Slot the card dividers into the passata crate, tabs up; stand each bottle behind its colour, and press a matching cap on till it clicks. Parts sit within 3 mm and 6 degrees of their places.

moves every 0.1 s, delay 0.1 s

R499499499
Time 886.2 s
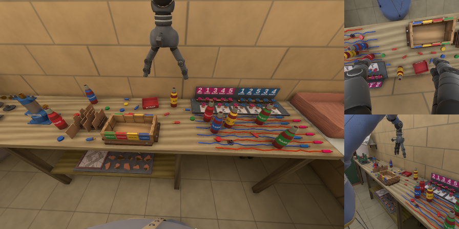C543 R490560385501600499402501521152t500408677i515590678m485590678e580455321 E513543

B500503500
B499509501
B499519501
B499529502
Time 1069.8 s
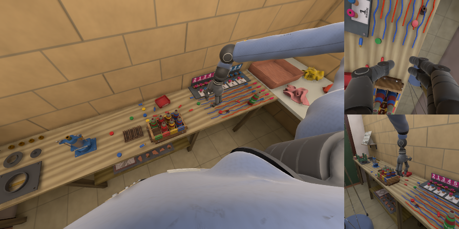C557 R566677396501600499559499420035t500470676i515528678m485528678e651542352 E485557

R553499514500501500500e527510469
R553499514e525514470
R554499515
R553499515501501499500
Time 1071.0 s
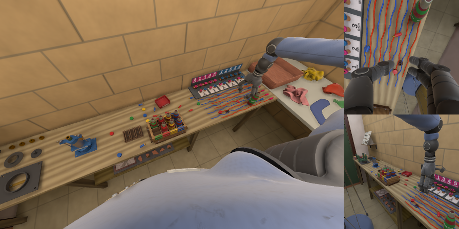C557 R638679419500600499558499418035t500470676i515528678m485528678e672549325 E485557

R553498514
R552498515501501499500
R550498514
R544498512
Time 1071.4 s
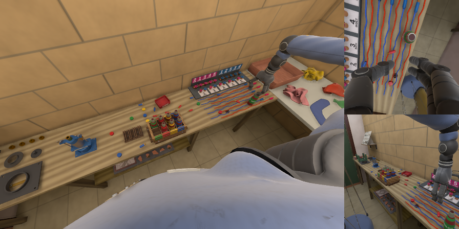C557 R660679426500600499557499418035t500470676i515528678m485528678e672550325 E485557

R535498509
R523498506
R513498503
R505498501
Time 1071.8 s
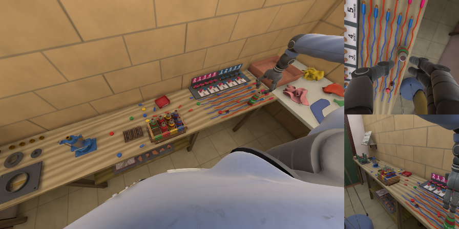C557 R674679430500600499557499418035t500470676i515528678m485528678e671551327 E485557

Re494491510
hold
R499496499500500500500
hold
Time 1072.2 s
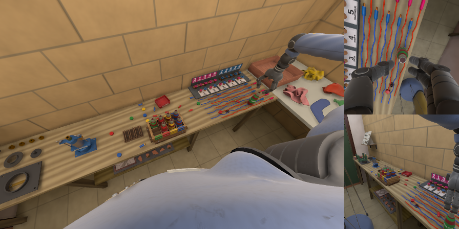C557 R675678430501600500557499418035t500470676i515528678m485528678e670548329 E485557

hold
hold
hold
R499502498
R499507498e495508508
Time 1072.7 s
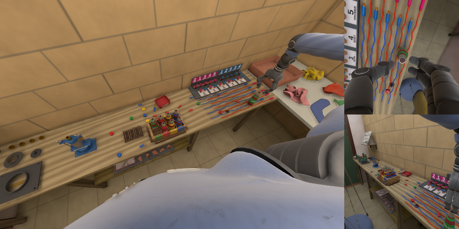C557 R675679430500600499557499418035t500470676i515528678m485528678e670548329 E485557

R499513498e495513509
R499517498
R499517498
R499514499
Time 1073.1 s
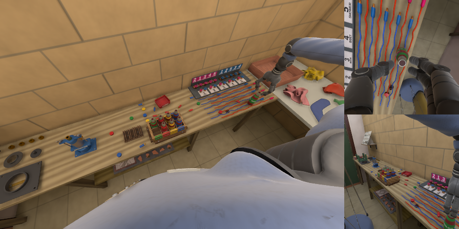C557 R675685430500600499557499418035t500470676i515528678m485528678e669551330 E485557

R499510499
R499506498
R499502498
R499500498
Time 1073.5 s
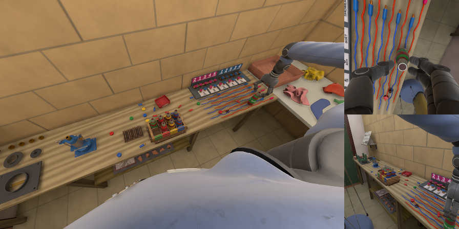C557 R675690430500600499557499418035t500470676i515528678m485528678e668552332 E485557

hold
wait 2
Rt500505500i500495500m500496500
hold
Ri500495500m500496500
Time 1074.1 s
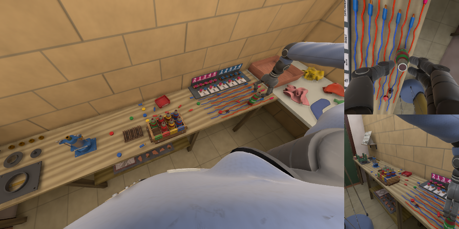C557 R675690430500600499557499418031t500473676i515526678m485527678e668553332 E485557

Rt500505500i500495500m500496500
Rt500505500i500495500m500496500
Ri500495500m500496500
Rt500501500i500495500m500496500
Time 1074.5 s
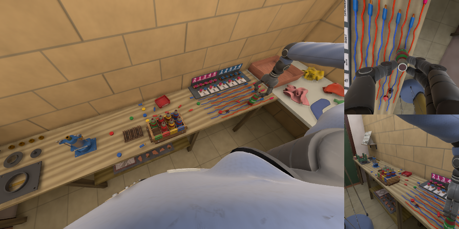C557 R675690430500600499557499418020t500478677i515520678m485522678e668553332 E485557

Rt500499500i500495500m500496500
Ri500500499m500496500
Ri500501500m500495500
Rt500501500i500499500m500501500
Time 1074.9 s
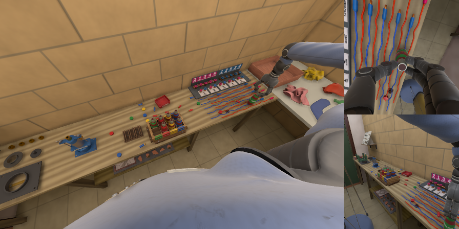C557 R675690430500600499557499418019t500477677i515518678m485518678e668553332 E485557

Rt500506498i500495499m500497499
Rt500509497i500492498m500495498
Rt500509496i500492497m500493497
Rt500509497
Rm500493498
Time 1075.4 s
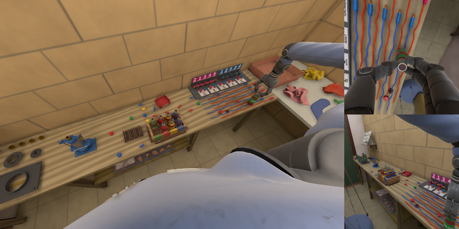C557 R675690430500600499557499418015t500479676i515517678m485517678e668553332 E485557

Ri500493498m500494498
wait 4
R499497498
hold
hold
R499491498t500511496i500491496m500493497
R499483498t500513495i500490496m500491497
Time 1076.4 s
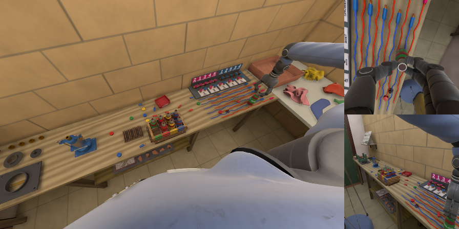C557 R675690430500600499557499418015t500479676i515517678m485517678e668553332 E485557

R498470498t500514495i500488496m500490497
R495459497t500515494i500487495m500489496
R483459493t500517493i500485494m500487495
R470466488t500518492m500486494
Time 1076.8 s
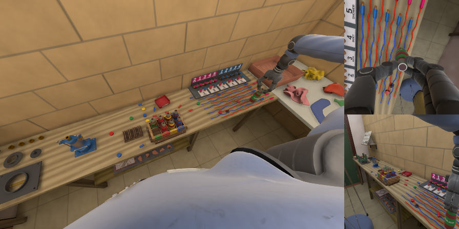C557 R674678429501600500557500418014t500480676i515517678m485517678e671550327 E485557

R458477484i500484494
R450485481
R446488480
R446488479
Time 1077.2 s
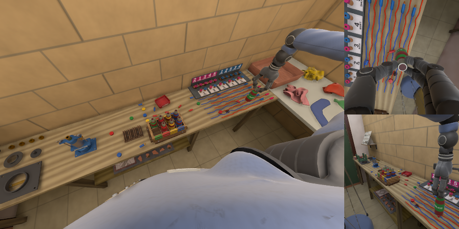C557 R656670423501600500557500418014t500480676i515516678m485516677e675548321 E485557

R446488479
R446488479
R447488479
R447488479
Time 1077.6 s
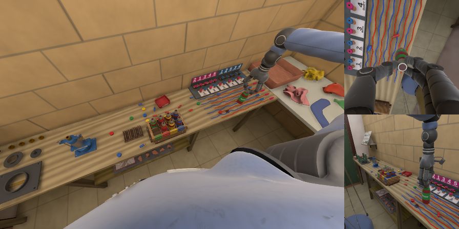C557 R634665414501600500557499418014t500480676i515516678m485516677e676548319 E485557

R446488479
R446488480
R446488479
R446488479
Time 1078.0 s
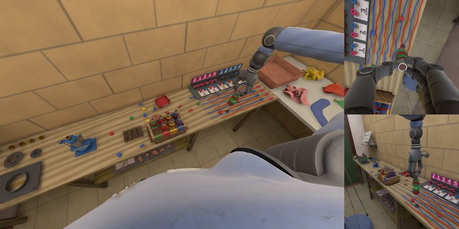C557 R612661405501600500557499418014t500480676i515516678m485516677e675548321 E485557

R446488479
R446488480
R447488479
R447488479
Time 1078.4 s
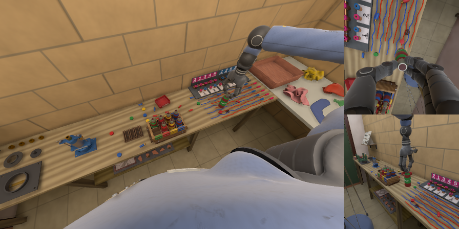C557 R590657397501600500557500418014t500480676i515516678m485516677e671548329 E485557

R446488479499500500500e478476530
R445488479e473466534
R441486477e470465536
R440485477499500500500e468475536
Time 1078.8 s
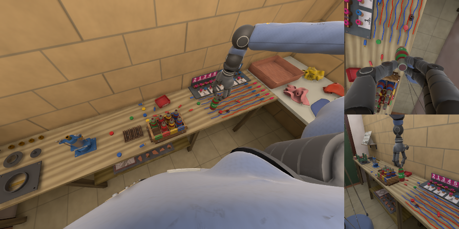C557 R572654390501600500557499418014t500480676i515516678m485516678e662541340 E485557

R445487478e467484533
R447488479e465478532
R448488479e463478531
R448487479e460483530
